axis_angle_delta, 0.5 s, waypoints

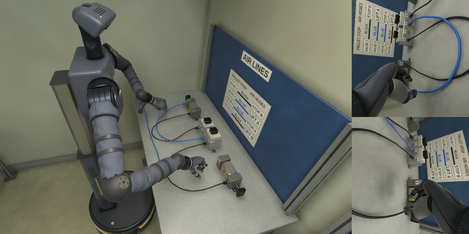R 478 -357 961, 43 -33 -84, 62 79 1, 13, tips 15 27 124, 15 66 125, 6 43 74, -10 41 66, -22 39 59. L 387 209 960, 30 48 -82, -86 51 -1, 13, tips 15 -27 125, 15 -67 125, 6 -44 74, -10 -40 66, -21 -39 59. Base. Camera 179 -910 1854, 20 74 -64, 97 -24 3

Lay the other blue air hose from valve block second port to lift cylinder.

right position: -7.5 4.3 -1.3; rotation: 0.00 0.01 -1.00 23.2; gripper: 1.2; thumb: 0.0 0.0 0.0; index: 0.0 0.0 0.0; middle: 0.0 0.0 0.0; ring: 0.0 0.0 0.0; little: 0.0 0.0 0.0
left position: -8.4 16.9 -1.3; rotation: -0.01 0.02 1.00 24.3; gripper: 1.3; thumb: 0.0 0.0 0.0; index: 0.0 0.0 0.0; middle: 0.0 0.0 0.0; ring: 0.0 0.0 0.0; little: 0.1 0.0 0.0
base: 0.0 0.0 0.0
